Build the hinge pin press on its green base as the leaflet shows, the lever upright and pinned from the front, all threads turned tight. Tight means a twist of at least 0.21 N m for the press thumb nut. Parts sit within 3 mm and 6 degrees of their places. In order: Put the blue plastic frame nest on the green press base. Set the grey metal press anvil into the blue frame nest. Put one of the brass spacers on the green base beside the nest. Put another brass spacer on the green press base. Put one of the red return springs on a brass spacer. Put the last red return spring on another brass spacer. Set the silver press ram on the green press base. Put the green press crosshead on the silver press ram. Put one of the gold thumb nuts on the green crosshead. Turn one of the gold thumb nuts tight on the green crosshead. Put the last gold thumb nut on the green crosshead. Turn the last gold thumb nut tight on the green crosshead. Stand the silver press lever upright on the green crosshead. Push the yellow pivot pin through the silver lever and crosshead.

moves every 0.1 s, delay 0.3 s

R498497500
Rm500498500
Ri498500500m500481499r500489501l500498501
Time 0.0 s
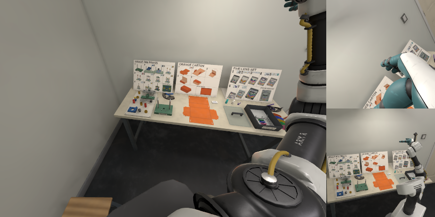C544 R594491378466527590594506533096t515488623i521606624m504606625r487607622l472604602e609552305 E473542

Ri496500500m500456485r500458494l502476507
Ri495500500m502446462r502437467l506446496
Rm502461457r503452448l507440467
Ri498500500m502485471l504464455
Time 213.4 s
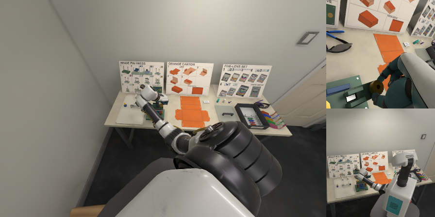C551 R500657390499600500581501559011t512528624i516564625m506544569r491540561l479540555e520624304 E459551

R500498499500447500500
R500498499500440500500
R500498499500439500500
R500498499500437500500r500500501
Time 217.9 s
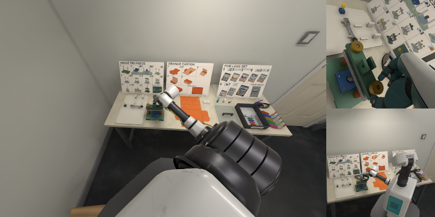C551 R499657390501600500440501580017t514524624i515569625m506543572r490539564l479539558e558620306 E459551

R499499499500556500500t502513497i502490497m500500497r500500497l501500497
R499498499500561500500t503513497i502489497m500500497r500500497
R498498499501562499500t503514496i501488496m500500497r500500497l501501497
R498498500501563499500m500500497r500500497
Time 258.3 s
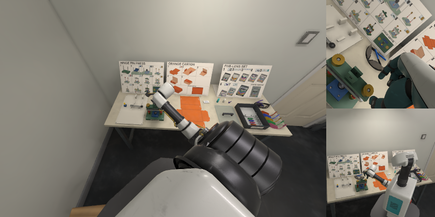C551 R499647390500600500480500598026t515519625i516576626m506544576r490541566l479539560e549624304 E459551

Rm502525502
Ri502503499m501511499
hold
hold
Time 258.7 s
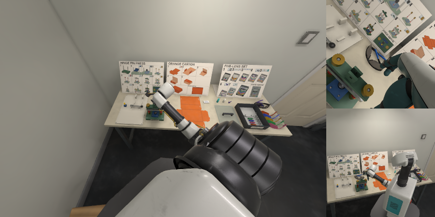C551 R499647390500600500480500598095t515490623i522603625m505595626r490541566l479539560e549624304 E459551

hold
hold
R497497500500503500500
R495495501500506500500t500501501i500501500m500498501
R494494501500507500500
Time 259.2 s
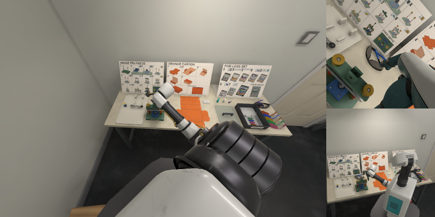C551 R499647390500600500480500598096t515488623i524603625m506606625r490541566l479539560e549624304 E459551

R494495501500506499500t500505501i500497500m500495500
R495496501500505499500t500512503i500494501m500494500l500500499
R496496501500505500500t500506501i500496500m500497500l500499500
R497496500500505500500t500503500i500497500m500496500
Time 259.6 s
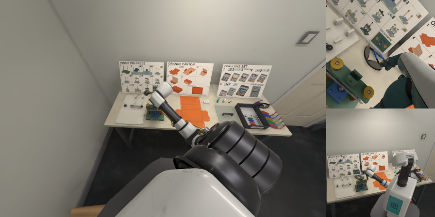C551 R498646390500600500487500599096t515488623i524604625m506605626r490541566l479539560e545625304 E459551

R496496500500504499500i500496500m500496500
R496496500500504499500i500496500m500496500l500501500
R496496500500505500500t500505499i500496500m500495500
R496496500500505500500t500507499i500496500m500495500
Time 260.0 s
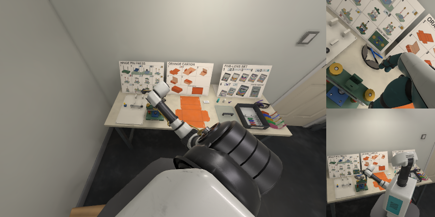C551 R497645391501600500494500600087t515496624i523598626m506599626r490541566l479539560e540625304 E459551

R496495501500504499500t500507500i500496500m500495500
R496496500500504499500i500496500m500495500
R496496500500505500500t500504500i500491500m500490500
R496496500500505500500i500496500m500495500
